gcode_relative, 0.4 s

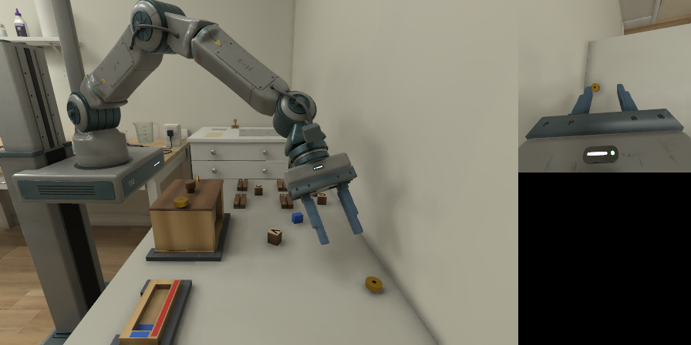R 693 -424 93, 30 -57 -76, -95 -15 -26, 46. Base. Camera 564 -781 316, -1 95 -32, 100 1 1

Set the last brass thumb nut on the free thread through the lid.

G91 G1 X41.7 Y-7.3 Z-31.9 A-8.7 B12.1 C22.6 S46.2
